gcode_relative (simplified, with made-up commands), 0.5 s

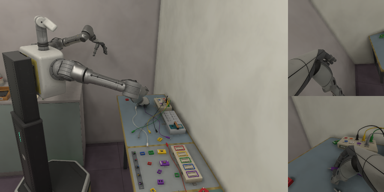R 697 -250 3, 22 57 -79, 93 -36 0, 0, tips 18 40 121, 21 60 123, 7 47 76, -11 43 68. L 636 224 335, 0 0 -100, -100 0 0, 104, tips 9 10 133, 25 -112 135, 7 -113 135, -11 -113 131. Base. Camera -545 -1464 901, 65 63 -42, 71 -70 5

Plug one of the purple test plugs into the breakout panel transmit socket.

T1 G91 G1 X-0.3 Y0.3 Z21.4
T1 M100 (thumb) -0.9 -9.5 5.1
T1 M100 (index) -2.0 9.1 6.8
T1 M100 (middle) 0.1 0.1 -5.5
T1 M100 (ring) 0.0 1.2 -5.8
T2 G91 G1 X0.4 Y0.0 Z-0.2
